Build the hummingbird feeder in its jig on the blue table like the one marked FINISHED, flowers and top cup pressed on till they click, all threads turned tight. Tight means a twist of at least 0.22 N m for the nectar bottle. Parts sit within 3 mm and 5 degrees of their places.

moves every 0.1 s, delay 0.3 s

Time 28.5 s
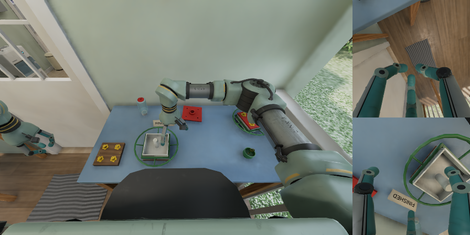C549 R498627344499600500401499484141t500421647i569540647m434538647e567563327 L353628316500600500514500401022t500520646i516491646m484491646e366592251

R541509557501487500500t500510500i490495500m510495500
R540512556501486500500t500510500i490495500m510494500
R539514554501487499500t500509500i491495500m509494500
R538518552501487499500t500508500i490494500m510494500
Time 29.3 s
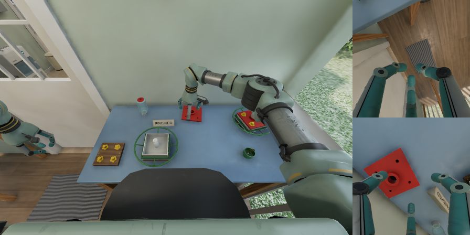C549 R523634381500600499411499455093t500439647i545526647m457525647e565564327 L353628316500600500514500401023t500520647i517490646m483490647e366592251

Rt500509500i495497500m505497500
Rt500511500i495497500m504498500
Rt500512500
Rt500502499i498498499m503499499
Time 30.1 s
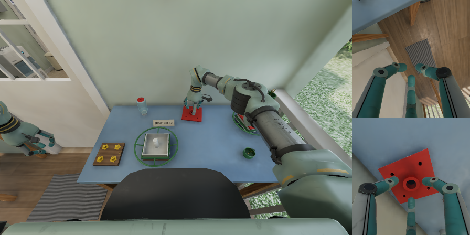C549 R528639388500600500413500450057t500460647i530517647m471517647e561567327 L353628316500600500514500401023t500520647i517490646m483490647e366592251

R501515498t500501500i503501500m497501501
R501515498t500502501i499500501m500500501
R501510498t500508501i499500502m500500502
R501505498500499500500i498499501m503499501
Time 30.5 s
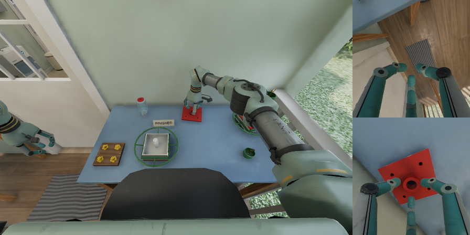C549 R528642389500600500413500450040t500469645i523513645m477513644e559569326 L353628316500600500514500401023t500520647i517490646m483490647e366592251

Rt500505500i496498500m503498500
Ri499500500m500499500
Rt500505498i493496497m506496497
Rt500510496i487492495m513493495
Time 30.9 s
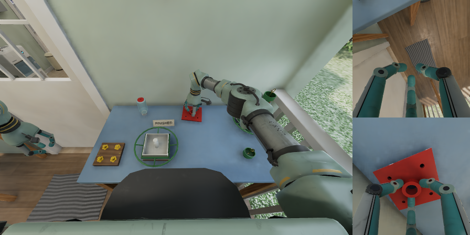C549 R528645389500600500414500450038t500475647i524514647m476514647e558570326 L353628316500600500514500401023t500520647i517490646m483490647e366592251

Rt500514494i483490492m517491492
Rm516491493
Rt500512495
R501498497
R501498496
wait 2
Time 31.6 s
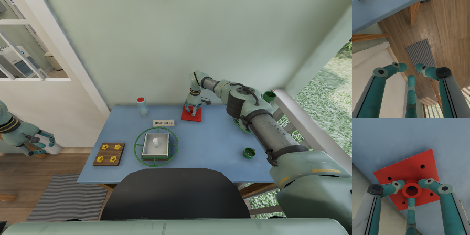C549 R528645389500600500414500449035t500476646i522513646m477513646e558571326 L353628316500600500514500401023t500520647i517490646m483490647e366592251

hold
R500487497
R498476494
R490462485501498500500
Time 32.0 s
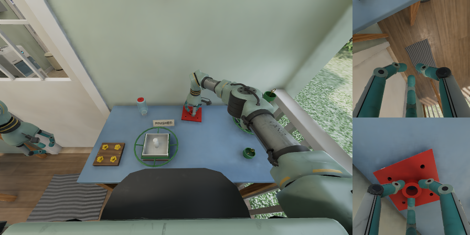C549 R528645388500600500414500449035t500476646i522513646m477513646e559571326 L353628316500600500514500401023t500520647i517490646m483490647e366592251

R482455473500497500500
R472455461500497500500
R465460453499497500500
R460467448499497501500
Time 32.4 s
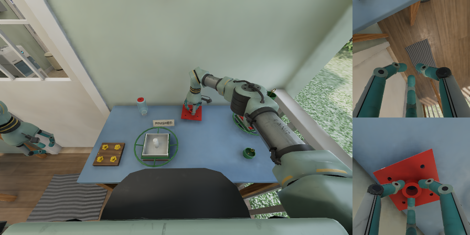C549 R527638386500600500414500449035t500476646i522513646m477513646e565564326 L353628316500600500514500401023t500520647i517490646m483490647e366592250

R458473446499496501500
R457477445499496501500
R457480444500496500500
R456483443500497500500
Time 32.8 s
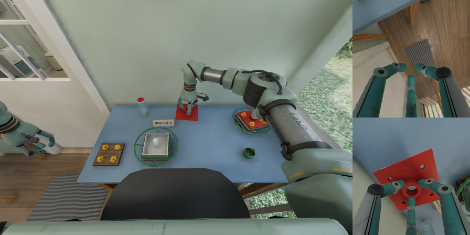C549 R515626372500600500416500445035t500476646i522513646m477513646e569557327 L353628316500600500514500401023t500520647i517490646m483490647e366592251

R456486443500497500500
R455489443499497501500
R455492443499496501500
R456496444499496501500
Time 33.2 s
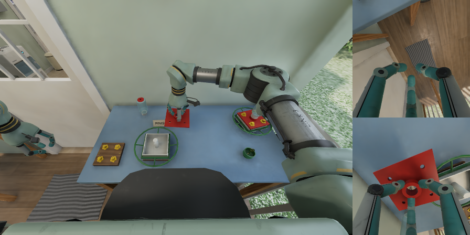C549 R500620354500600500419500442035t500476646i522513646m477513646e565554327 L353628316500600500514500401023t500520647i517490646m483490647e366592251

R459501447500496500500
R468506457
R477509468
R488508482
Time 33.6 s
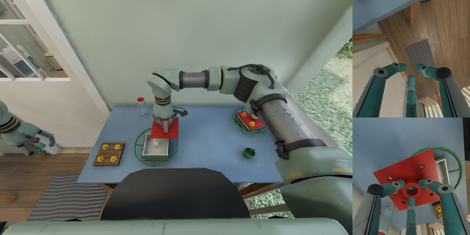C549 R485618336499600500421500439035t500476646i522513646m477513646e554554328 L353628316500600500514500401023t500520647i517490646m483490647e366592251

hold
hold
hold
hold
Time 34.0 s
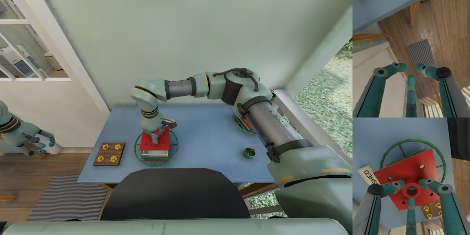C549 R477621326500600500422500437035t500476646i522513646m477513646e548557327 L353628316500600500514500401023t500520647i517490646m483490647e366592251

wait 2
R501498500
hold
R501499500
Ri484492493
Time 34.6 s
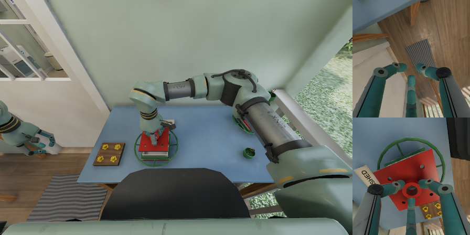C549 R477621325500600500422500437035t500476646i522513646m477513646e548557327 L353628316500600500514500401023t500520647i517490646m483490647e366592251

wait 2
R501500499
R501503499
R501510499
R501518499
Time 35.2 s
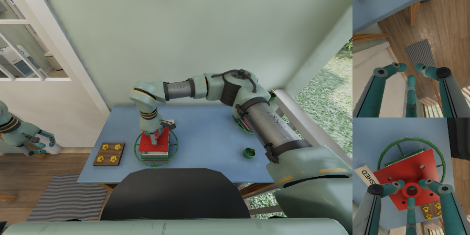C549 R477621326500600500422500437035t500476646i522513646m477513646e548557327 L353628316500600500514500401023t500520647i517490646m483490647e366592251

R501523499
R501524499
R501519499
R501515498
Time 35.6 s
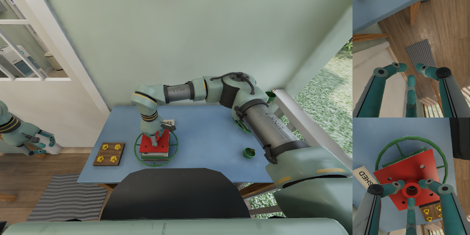C549 R477626326500600500422500437035t500476646i522513646m477513646e548560327 L353628316500600500514500401023t500520647i517490646m483490647e366592251

hold
R501503499
hold
hold
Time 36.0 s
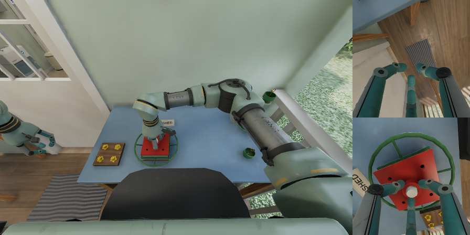C549 R477632326500600500422500437035t500476646i522513646m477513646e547564327 L353628316500600500514500401023t500520647i517490646m483490647e366592251

hold
Rt500509497i488494495m512493495
Rt500503499i496498499m504498499
Rt500499500i501500500m499500500
Rt500498500i502501500m498501500
Rt500497500i503502500m497501500
Rt500496500i503502500m497502500
Rt500494500i505503500m495503500
Ri505503500m495503500
Rt500495501i505503501m495503501
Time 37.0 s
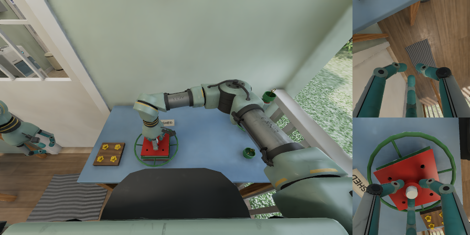C549 R477632326500600500422500437040t500473646i524514646m475514646e547565327 L353628316500600500514500401023t500520647i517490646m483490647e366592251

Ri504502501m496502501
R501498498t500492501i508504501m493504501 L502498499500501500500
R501489498t500489500i510505500m490506500 L510498500500503500500
R503478499t500489500i510505500m490506500 L521498502500505500500
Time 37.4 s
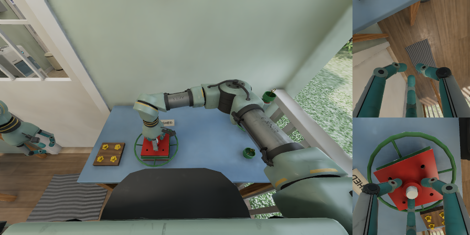C549 R477632326500600500422500437051t500468646i529517646m470517646e547564327 L353628316500600500514500401023t500520647i517490646m483490647e366592251

R514465499t500497500i503502500m497502500 L538499504500509500500e495489498
R530460497t500502500i498499500m502499500e527477503 L552499506500512500500e493483500
R549464495m504498500e545480502 L562500506500515500500e496487506
R562473494 L567501507500516500500e502498515
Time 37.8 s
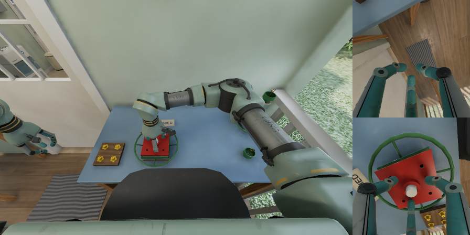C549 R477629326500600500422500437072t500457647i538522647m461522647e549561327 L357628317500600500511500401023t500520647i517490646m483490647e365591251

R570483494m502499500 L569502508501517499500e508507522
R572489494 L569503509501517499500e511512526
R573493493i499500500 L568504509500517499500e513512530
R573495492 L567505508500517499500e514509534
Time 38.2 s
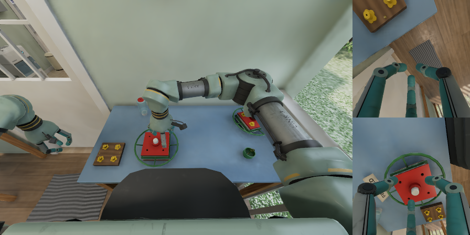C549 R493618325499600500422500437066t500460647i536520647m464521647e566555327 L376628319499600500494499400023t500520647i517490646m483490647e365588254

R574497492 L567507508500517500500e517510537
R574498493 L567508508500517500500e522515538
R574500493 L565511508500516500500e525516538
R573501493 L560514507500515499500e525516534
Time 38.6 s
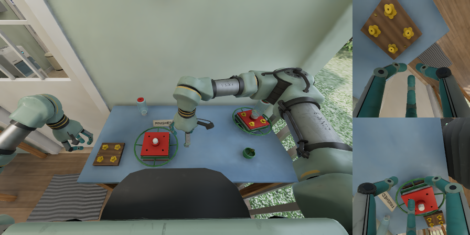C549 R516616323499600500422500437065t500460647i535520647m465520647e590553321 L398630322500600500475500403023t500520647i517490646m483490647e368591263

R573503493 L546517506501512499500
R573505493 L531517503501508499500
R573506493 L516512501
R572507493
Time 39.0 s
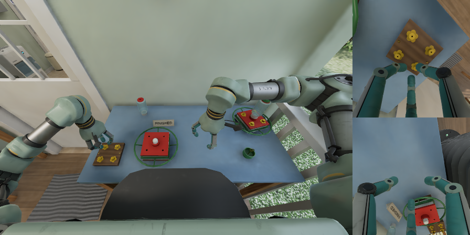C549 R540616321499600500422499437065t500460647i535520647m465520647e612552308 L418635325500600500458499409023t500520647i517490646m483490647e376596275

R572509493 L502501499500500500500
R571511493
R569516494
R564520494
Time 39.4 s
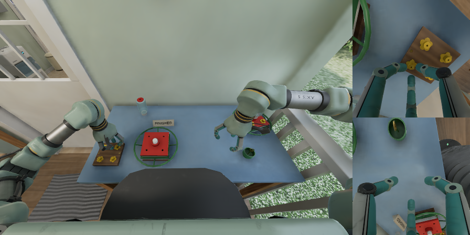C549 R564618319499600500422499437065t500460647i535520647m465520647e630553288 L424639326500600500453500412023t500520647i517490646m483490647e378599276

R549522495500499499500
R533521496
R517514498
hold
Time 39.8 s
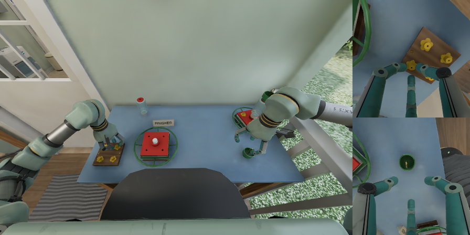C549 R586624317499600500422499437065t500460647i535520647m465520647e640556270 L424639326500600500453500411023t500520647i517490646m483490647e378599276

R501502499
hold
R499499499
hold
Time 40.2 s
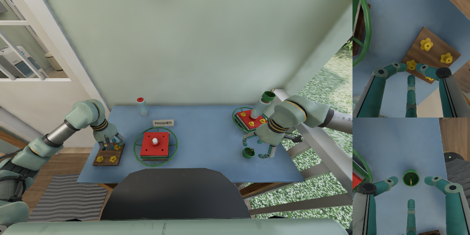C549 R593629317500600500423500437065t500460647i535520647m465520647e641557267 L424639326500600500454500411023t500520647i517490646m483490647e378599276

hold
hold
R498498500 L498500499
hold
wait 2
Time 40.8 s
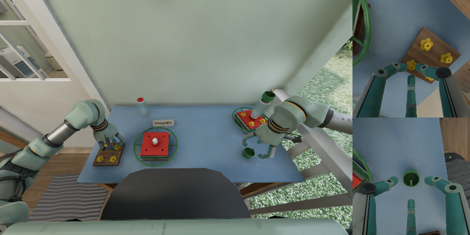C549 R592629317500600500423500437065t500460647i535520647m465520647e641557268 L424639326500600500453500411023t500520647i517490646m483490647e378599276

hold
L500504500
L500509500
L500513500
L499513499t500495500i497502500m504502500
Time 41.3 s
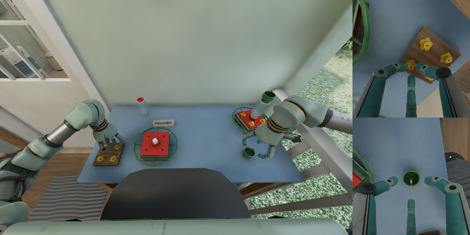C549 R592629317500600500423500437065t500460647i535520647m465520647e641557268 L424639326500600500454500411023t500520647i517490646m483490647e378600276

L500509499i496502500m505502500
Lt500495500m505503500
Lt500495500i496502500m505503500
Lt500495500i496502500m505503500
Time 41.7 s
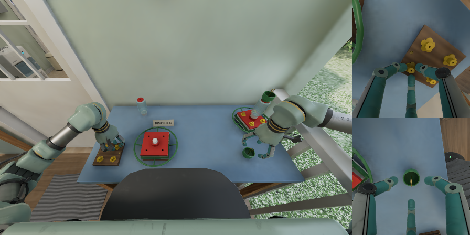C549 R592629317500600500423500437065t500460647i535520647m465520647e641557268 L423644327500600500453500411018t500517647i515491646m485491647e380603275

Lt500498499i498501499m503502498
Lt500495497i493504496m508505495
Lt500491494i488507492m513508491
Lt500489494i486508492m515509491
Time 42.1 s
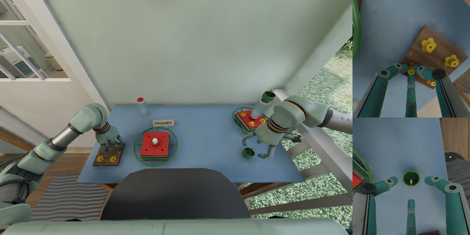C549 R592629317500600500423500437065t500460647i535520647m465520647e641557268 L424644327500600500454500411013t500514648i513492647m487493648e380603275

L499494499
L499484499
L506470500e495479515
L518457503e498470528
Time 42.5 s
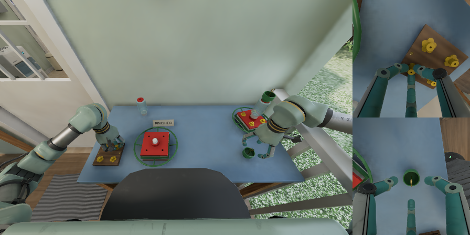C549 R592629317500600500423500437065t500460647i535520647m465520647e641557268 L424644327500600500454500411011t500513646i512494646m488493647e380603275

L534454506501500499500
L548458510e516464550
L559468512
L566477513
